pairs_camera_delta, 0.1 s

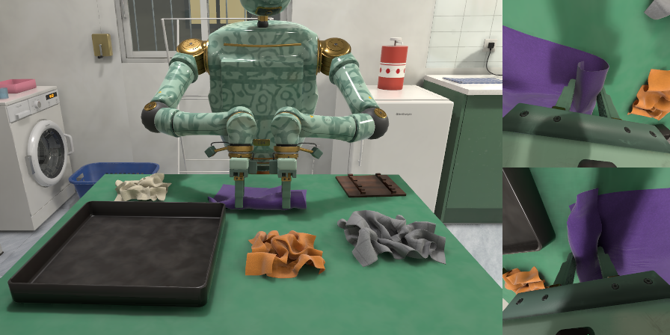R -31 92 1046, -2 99 11, 4 -11 99, 39. L 93 93 1040, -1 99 11, -4 11 -99, 38. Base. Camera 479, -1 -93 -36

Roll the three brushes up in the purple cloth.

R: position x=+0 y=-3 z=+1 rotation rx=-6.1 ry=-0.5 rz=-0.1 grip=-8 | L: position x=+0 y=-2 z=+0 rotation rx=-6.5 ry=-0.2 rz=+0.6 grip=-9 | base forward=+0 left=+0 turn_left=+0.0
